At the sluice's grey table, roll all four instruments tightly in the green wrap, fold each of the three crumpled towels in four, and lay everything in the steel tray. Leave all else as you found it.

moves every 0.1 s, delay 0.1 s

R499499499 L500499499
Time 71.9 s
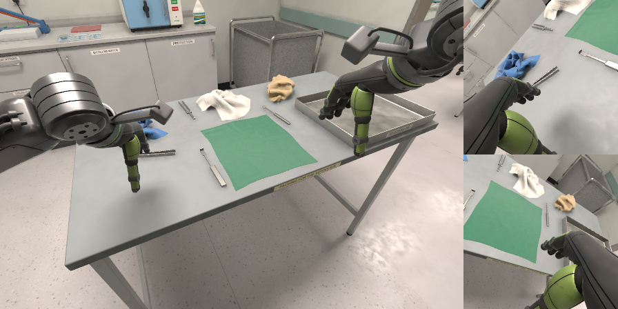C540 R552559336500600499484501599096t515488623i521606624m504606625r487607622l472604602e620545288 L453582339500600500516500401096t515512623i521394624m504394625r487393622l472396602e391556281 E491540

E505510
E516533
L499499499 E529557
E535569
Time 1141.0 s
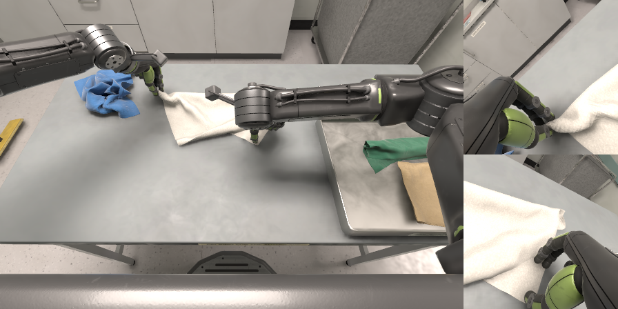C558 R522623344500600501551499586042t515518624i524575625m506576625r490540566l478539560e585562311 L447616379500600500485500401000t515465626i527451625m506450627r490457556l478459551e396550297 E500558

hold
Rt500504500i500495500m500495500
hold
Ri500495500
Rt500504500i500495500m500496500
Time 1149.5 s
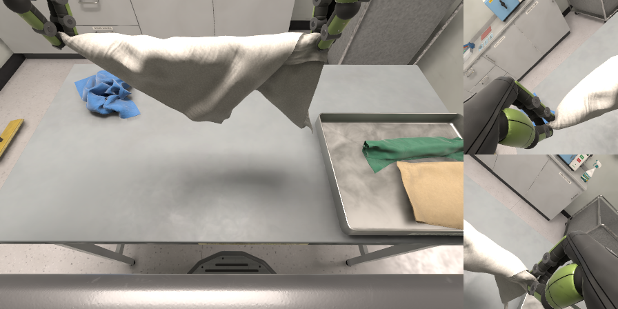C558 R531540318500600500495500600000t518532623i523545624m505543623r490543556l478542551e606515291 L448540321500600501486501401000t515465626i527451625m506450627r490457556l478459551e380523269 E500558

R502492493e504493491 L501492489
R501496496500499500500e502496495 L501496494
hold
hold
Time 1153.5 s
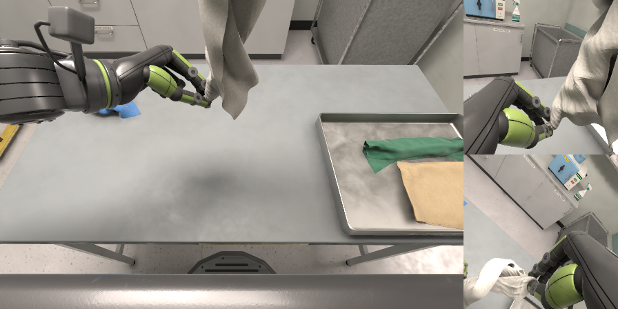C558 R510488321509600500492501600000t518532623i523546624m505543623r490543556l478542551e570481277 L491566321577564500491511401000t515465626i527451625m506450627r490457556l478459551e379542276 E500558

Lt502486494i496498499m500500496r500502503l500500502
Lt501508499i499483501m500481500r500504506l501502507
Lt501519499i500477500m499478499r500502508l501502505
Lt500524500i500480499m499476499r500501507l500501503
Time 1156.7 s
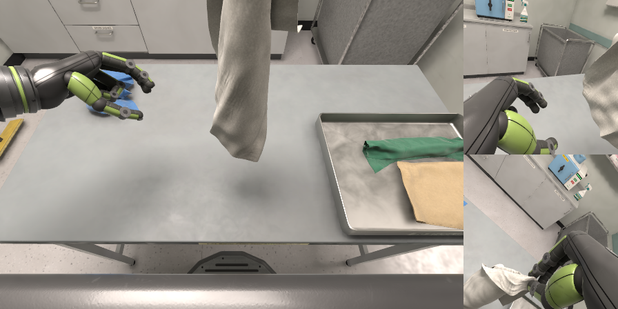C558 R511487321509600500492500600000t518532623i523546624m505543623r490543556l478542551e570481277 L464569321577564500491511401045t515483624i524423625m507423625r490460566l478460560e369549245 E500558

hold
L501499499
hold
hold
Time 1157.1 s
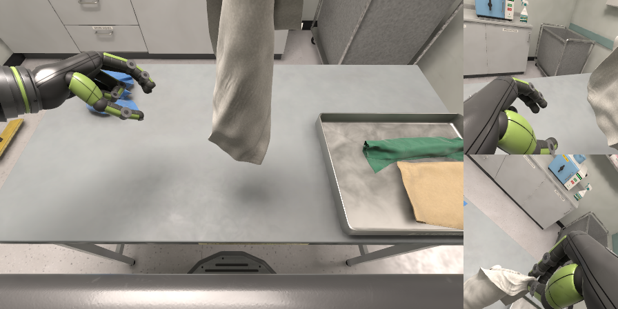C558 R510487321509600500492501600000t518532623i523546624m505543623r490543556l478542551e570481277 L464569321577564500491511401045t515483624i524423625m507423625r490460566l478460560e369548246 E500558

hold
hold
hold
hold
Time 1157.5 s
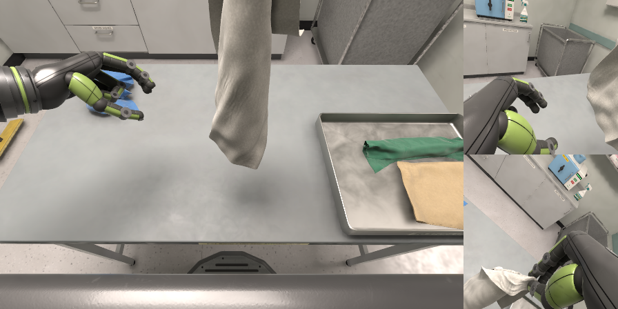C558 R510487321509600500492500600000t518532623i523546624m505543623r490543556l478542551e570481277 L464569321577564500491511401045t515483624i524423625m507423625r490460566l478460560e369548245 E500558

hold
hold
hold
hold
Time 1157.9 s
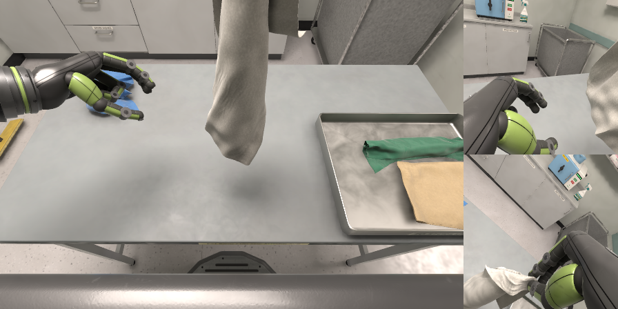C558 R510487321509600500492500600000t518532623i523546624m505543623r490543556l478542551e570481277 L464569321577564500491511401045t515483624i524423625m507423625r490460566l478460560e369548245 E500558

hold
hold
hold
E500488
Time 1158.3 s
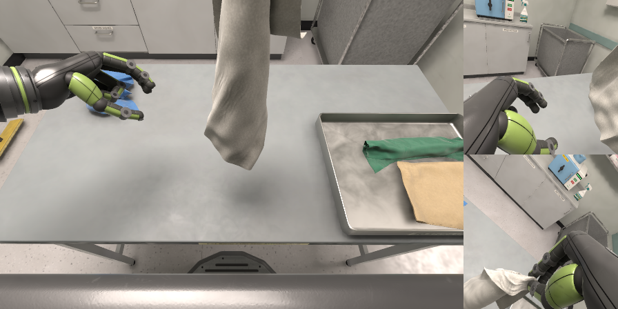C558 R510487321509600500492500600000t518532623i523546624m505543623r490543556l478542551e570481277 L464569321577564500491511401045t515483624i524423625m507423625r490460566l478460560e369548245 E500558

E500461
E500430
E500406
E500402
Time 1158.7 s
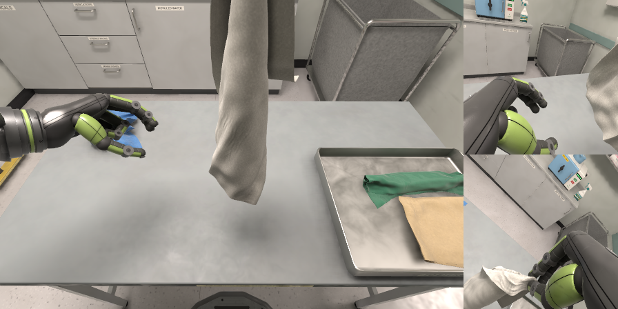C547 R510491318509600500492500600000t518532623i523546624m505543623r490543556l478542551e570485274 L464572318577564500491511401045t515483624i524423625m507423625r490460566l478460560e369552243 E500547

E500419
hold
hold
hold
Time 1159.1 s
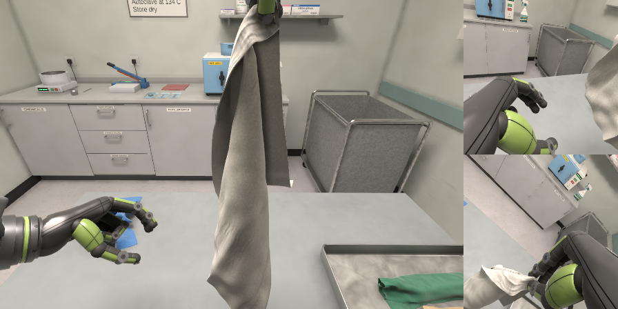C529 R510497315509600500492500600000t518532623i523546624m505543623r490543556l478542551e570491272 L464579316577564500491511401045t515483624i524423625m507423625r490460566l478460560e369559240 E500529

hold
hold
hold
hold
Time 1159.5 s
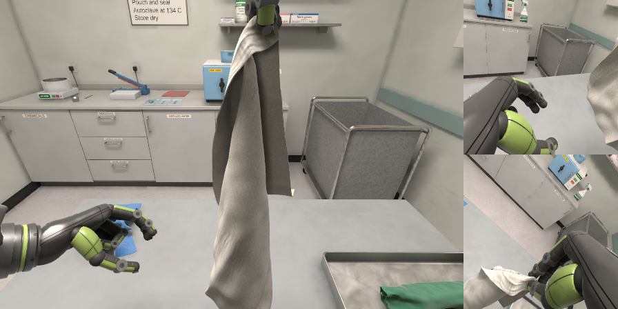C528 R510498315509600500492500600000t518532623i523546624m505543623r490543556l478542551e570492271 L464580315577564500491511401045t515483624i524423625m507423625r490460566l478460560e369559240 E500528

hold
hold
hold
hold
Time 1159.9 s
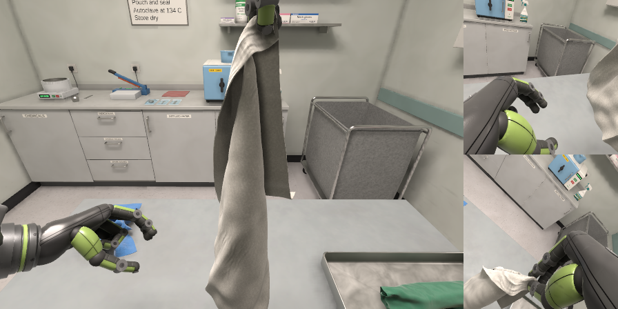C528 R510498315509600500492500600000t518532623i523546624m505543623r490543556l478542551e570492271 L464580315577564500491511401045t515483624i524423625m507423625r490460566l478460560e369559240 E500528

hold
hold
hold
hold
hold
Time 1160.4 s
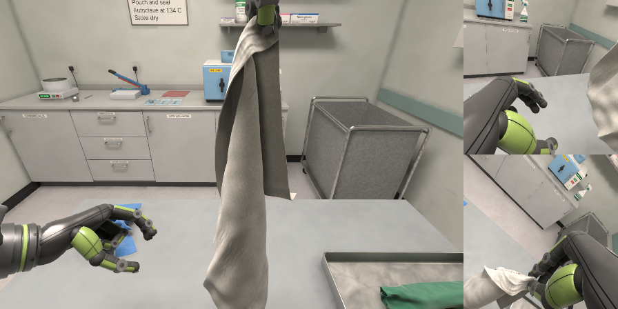C528 R510498315509600500492500600000t518532623i523546624m505543623r490543556l478542551e570492271 L464580315577564500491511401045t515483624i524423625m507423625r490460566l478460560e369559240 E500528

hold
hold
hold
hold
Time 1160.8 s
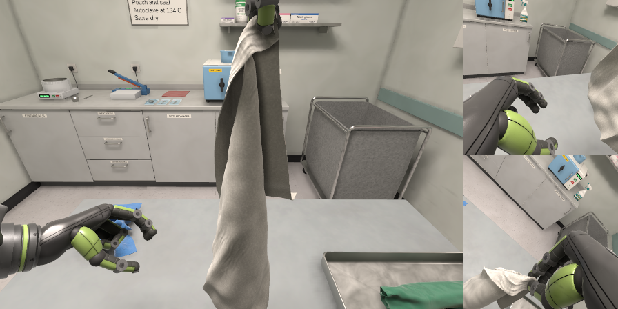C528 R510498315509600500492500600000t518532623i523546624m505543623r490543556l478542551e570492271 L464580315577564500491511401045t515483624i524423625m507423625r490460566l478460560e369559240 E500528

hold
hold
hold
hold
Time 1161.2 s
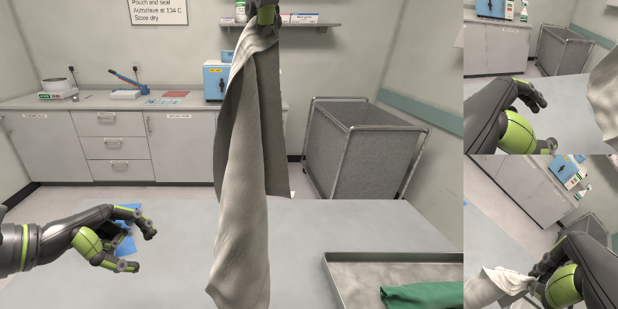C528 R510498315509600500492500600000t518532623i523546624m505543623r490543556l478542551e570492271 L464580315577564500491511401045t515483624i524423625m507423625r490460566l478460560e369559240 E500528

hold
hold
hold
hold
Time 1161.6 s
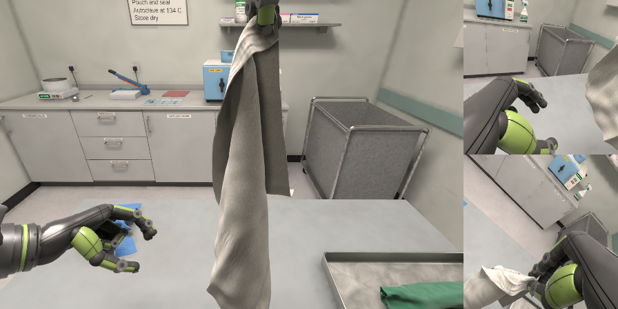C528 R510498315509600500492500600000t518532623i523546624m505543623r490543556l478542551e570492271 L464580315577564500491511401045t515483624i524423625m507423625r490460566l478460560e369559240 E500528

hold
R502499500500499500500
R502499500500497500500
R502499500500494501500
R503499500500491501500
R503499500499489500500
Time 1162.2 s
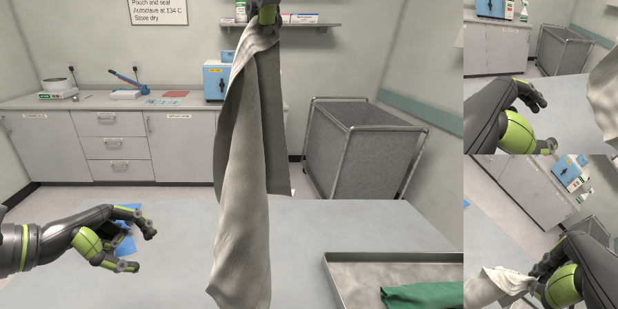C528 R511498315508600501487501599000t518532623i523546624m505543623r490543556l478542551e571492272 L464580315577564500491511401045t515483624i524423625m507423625r490460566l478460560e369559240 E500528

R503499501499488500500
R503499501500487501500
R503499501500487501500
R504499501500487501500
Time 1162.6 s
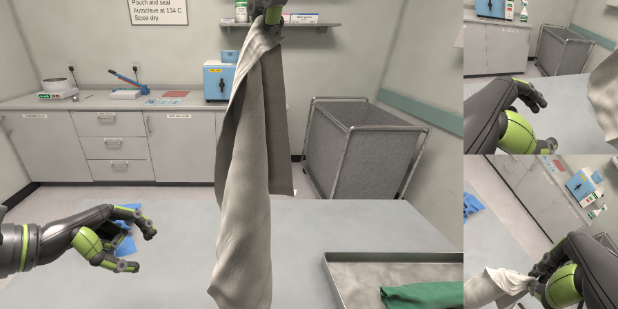C528 R511498316508600501472502596000t518532623i523546624m505543623r490543556l478542551e574495275 L464579315577564500491511401045t515483624i524423625m507423625r490460566l478460560e369559240 E500528

R503499501500487501500
R503499500499487501500
R504499500499487501500
R504499501500487501500
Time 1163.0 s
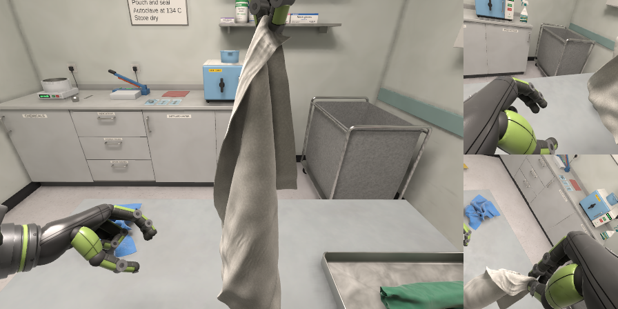C528 R512498317506600501451502587000t517532623i523546624m505543623r490543556l478542551e577497278 L464580315577564500491511401045t515483624i524423625m507423625r490460566l478460560e369559240 E500528

R503500501500487501500e505505504
R503499501499487501500
R503499501499487501500
R503499501500487501500
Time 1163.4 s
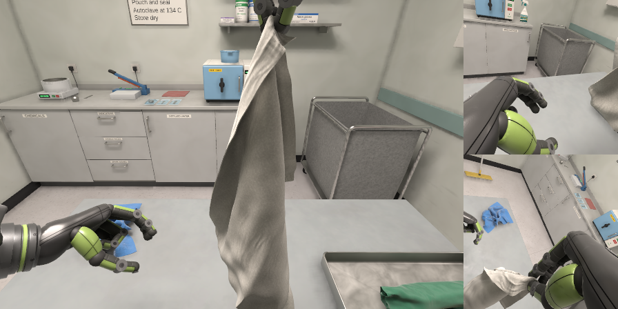C528 R513498317505600501435502576000t517532623i523546624m505543623r490543556l478542551e579500280 L464579315577564500491510401045t515483624i524423625m507423625r490460566l478460560e369559240 E500528

R504499501500487501500
R504499500500487501500
R503500500500487501500
R503499500499487501500
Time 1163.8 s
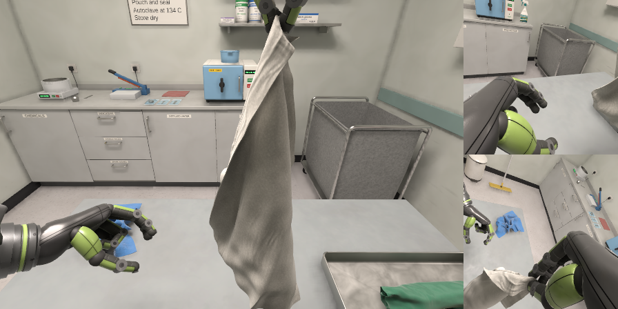C528 R513498318503600502421501561000t517532623i523546624m505542623r490543556l478542551e580503283 L464579315577564500491511401045t515483624i524423625m507423625r490460566l478460560e369559240 E500528

R503499501499487500500
R503499501500486500500
R503500500500487501500
R503499500500487501500
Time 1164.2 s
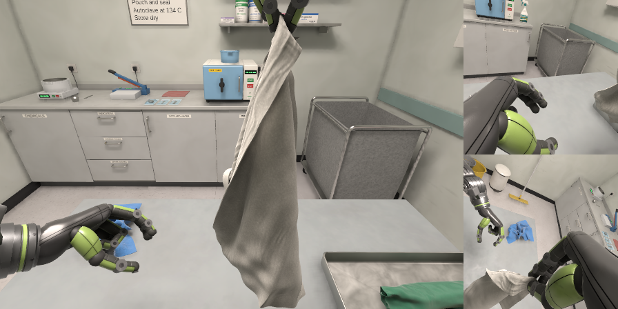C528 R514498319502600501410501544000t517532623i523546624m505542623r490543556l478542551e579505286 L464579315577564500491511401045t515483624i524423625m507423625r490460566l478460560e369559240 E500528

R504499501499487501500
R503499500499487500500
R503500500500488500500e495500502
R503499500500489501500
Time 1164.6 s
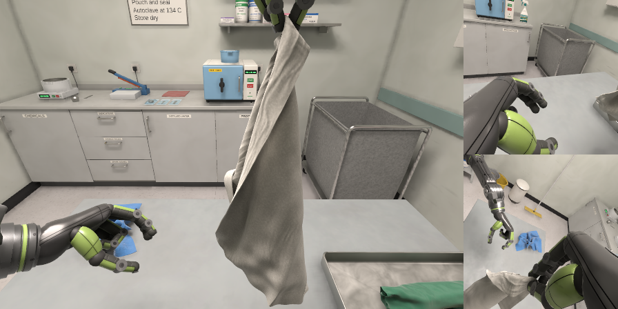C528 R515498320501600500403501525000t517532623i523546624m505542623r490543556l478542551e576507289 L464579315577564500491511401045t515483624i524423625m507423625r490460566l478460560e369559240 E500528

R503499500500490501500
R503499500500493500500
R502499499500496500500
hold
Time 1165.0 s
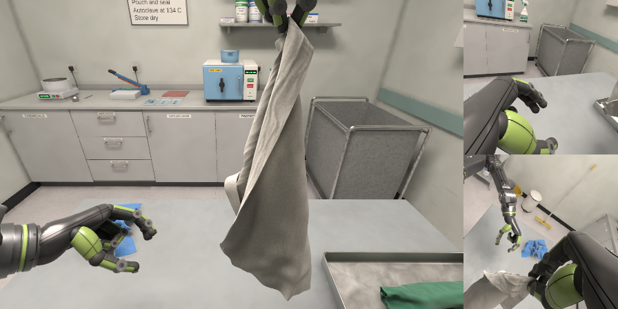C528 R515498320500600500401500511000t517532623i523546624m505542623r490543556l478542551e574507289 L464579315577564500491510401045t515483624i524423625m507423625r490460566l478460560e369559240 E500528

R501499498500499500500
hold
hold
hold
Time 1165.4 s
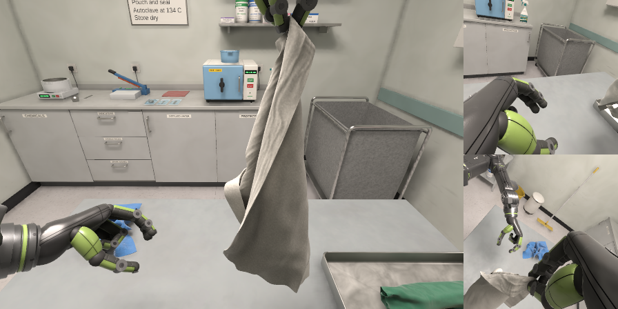C528 R515498320500600500400500509000t517532623i523546624m505542623r490543556l478542551e574507290 L464579315577564500491511401045t515483624i524423625m507423625r490460566l478460560e369559240 E500528

hold
E500508
E500531
E500558
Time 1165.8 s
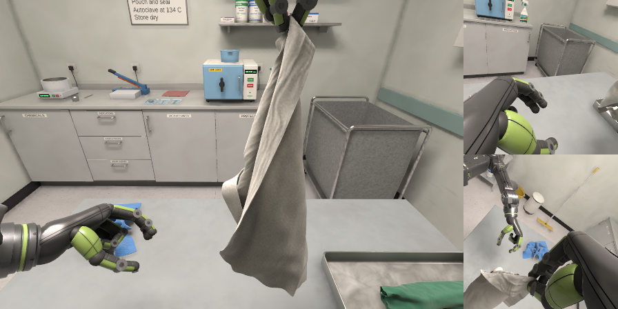C528 R515498320500600500400500509000t517532623i523546624m505542623r490543556l478542551e574507290 L464579315577564500491511401045t515483624i524423625m507423625r490460566l478460560e369559240 E500528

E500574
E500568
E500545
hold
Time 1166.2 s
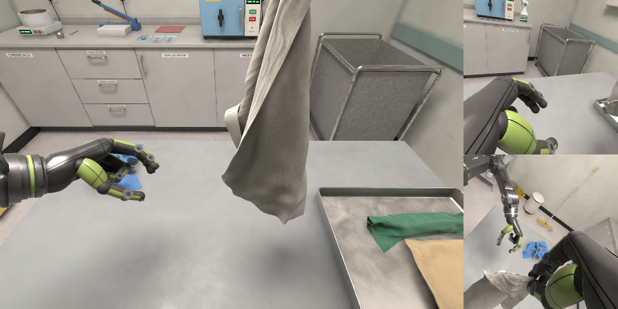C543 R515492322500600500400500509000t517532623i523546624m505542623r490543556l478542551e574501292 L464574318577564500491511401045t515483624i524423625m507423625r490460566l478460560e369553242 E500544

hold
hold
hold
hold
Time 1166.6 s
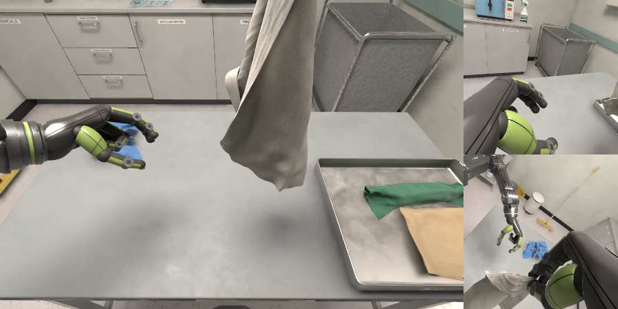C548 R515490323500600500400500509000t517532623i523546624m505542623r490543556l478542551e574500293 L464572318577564500491511401045t515483624i524423625m507423625r490460566l478460560e369552243 E500548

hold
hold
hold
hold
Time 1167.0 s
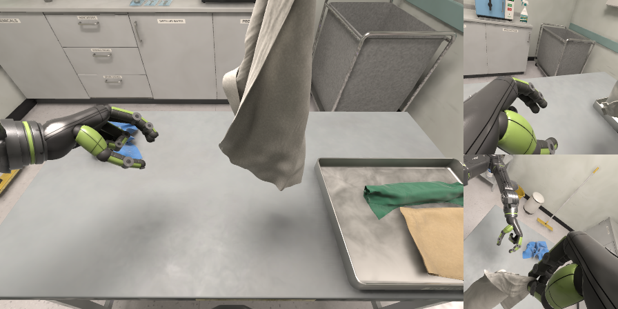C548 R515490323500600500400500509000t517532623i523546624m505542623r490543556l478542551e574500293 L464572318577564500491511401045t515483624i524423625m507423625r490460566l478460560e369552243 E500548

hold
hold
hold
hold
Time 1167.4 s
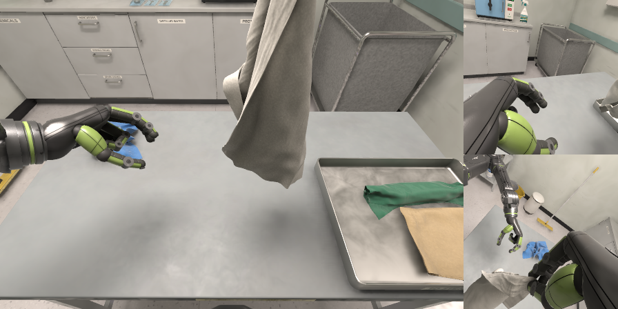C548 R515490323500600500400500509000t517532623i523546624m505542623r490543556l478542551e574500293 L464572318577564500491511401045t515483624i524423625m507423625r490460566l478460560e369552243 E500548

hold
hold
L504498499500501500500
L508497499500503500500
L514496499500505500500
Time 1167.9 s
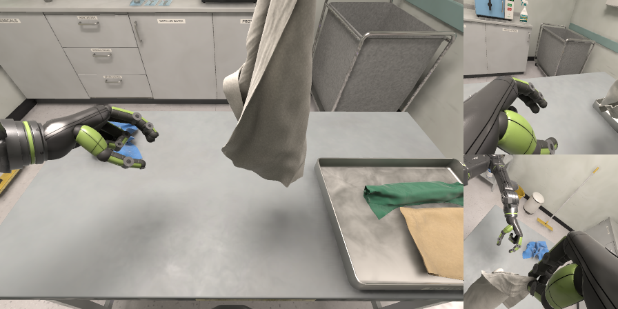C548 R515490323500600500400500509000t517532623i523546624m505542623r490543556l478542551e574500293 L464572318577564499490510401045t515483624i524423625m507423625r490460566l478460560e369552243 E500548

L519495499500506500500
L524494499500508500500
L528493499500510500500e507489529
L529493499501510500500e509490531
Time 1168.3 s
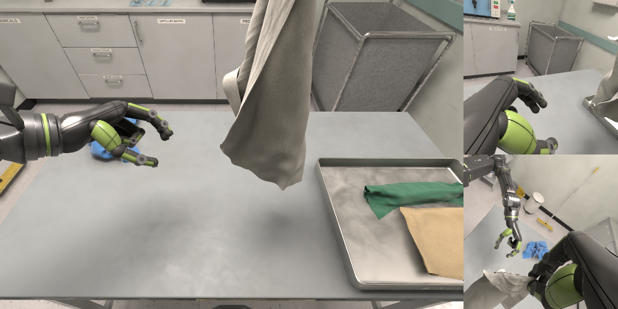C548 R515490323500600500400500509000t517532623i523546624m505542623r490543556l478542551e574500293 L472570318576564492481510402045t515483624i524423625m507423625r490460566l478460560e371550252 E500548

L529492500501510500500e510491531
L528493499500510500500
L528493499500509500500
L525494498500509500500
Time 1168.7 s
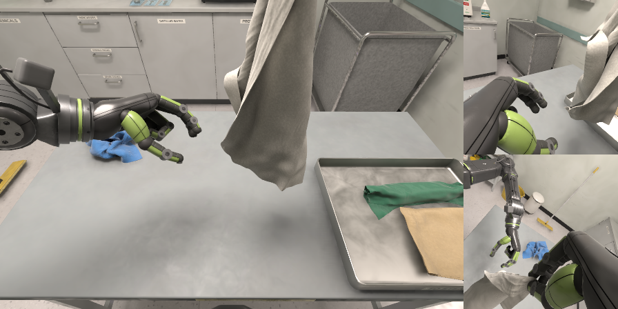C548 R515490323500600500400500509000t517532623i523546624m505542623r490543556l478542551e574500292 L484568318574564480466511407045t515483624i524423625m507423625r490460566l478460560e375545265 E500548

L522494498500508500500
L516495499500505500500
L510497499500503500500
L505498499
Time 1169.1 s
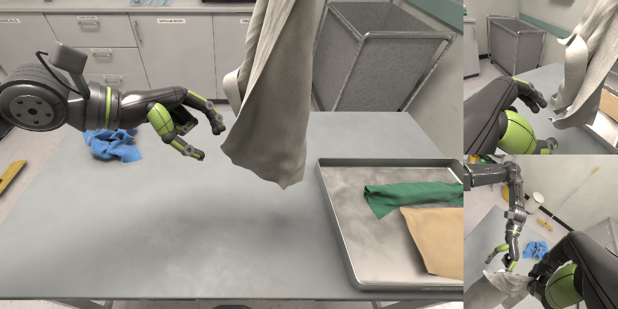C548 R515490323500600500400500509000t517532623i523546624m505542623r490543556l478542551e574500292 L493566317571564472455510411045t515483624i524423625m507423625r490460566l478460560e380544275 E500548

hold
hold
hold
hold
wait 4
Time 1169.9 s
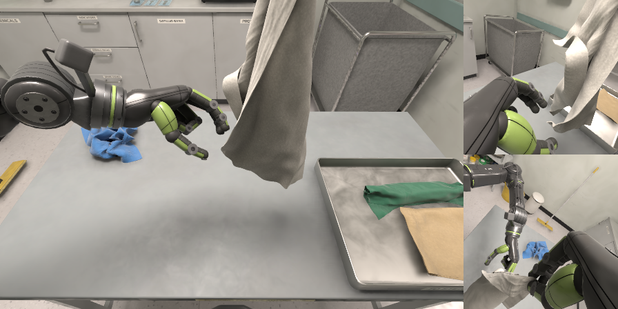C548 R515490323500600500400500509000t517532623i523546624m505542623r490543556l478542551e574500292 L494565317571564471454510412045t515483624i524423625m507423625r490460566l478460560e381544276 E500548

hold
hold
hold
hold
